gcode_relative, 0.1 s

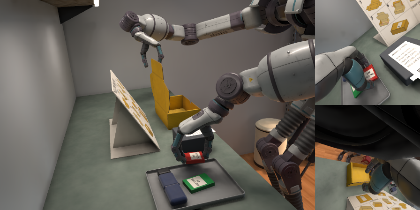R 730 -146 265, 8 20 -98, -93 37 0, 39, tips 21 28 153, 30 88 155, 6 88 154. L 628 463 59, 2 -1 -100, -100 1 -2, 54, tips 21 -19 153, 30 -93 154, 6 -93 155. Base. Camera 751 1184 489, -2 -95 -32, -100 5 -8

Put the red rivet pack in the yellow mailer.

T1 G91 G1 X0.0 Y0.0 Z0.0 A0.0 B0.0 C0.0 S38.7
T2 G91 G1 X-6.2 Y-18.3 Z14.0 A-0.1 B-0.1 C0.5 S38.8
T2 M100 (thumb) 0.0 2.0 1.0
